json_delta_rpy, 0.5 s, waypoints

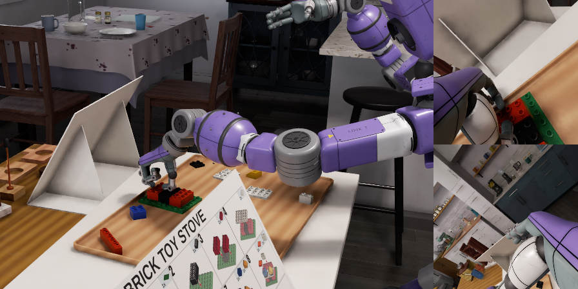R 496 -248 417, 28 94 -21, 94 -31 -12, 96, tips 15 -12 123, 21 106 124, 4 106 125, -13 107 122. L 723 173 29, -2 1 -100, -97 22 2, 12, tips 18 -29 106, 18 -66 108, 7 -45 62, -10 -43 56. Base. Camera 190 1570 680, 25 -91 -33, -96 -28 3

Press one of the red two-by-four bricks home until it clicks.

{"right": {"position": {"x": -0.1, "y": -0.3, "z": -0.3}}, "left": {"position": {"x": -1.0, "y": -0.3, "z": 7.2}, "rotation": {"roll": 0.0, "pitch": 0.1, "yaw": 0.0}, "thumb": {"thumb_x": 0.0, "thumb_y": 1.0, "thumb_z": 0.0}, "index": {"index_x": 0.0, "index_y": 0.5, "index_z": 0.0}, "middle": {"middle_x": 0.0, "middle_y": 1.0, "middle_z": 4.0}, "ring": {"ring_x": 0.0, "ring_y": 1.0, "ring_z": 3.0}}, "base": {"forward": -0.1, "left": -0.2, "turn_left": 0.0}}
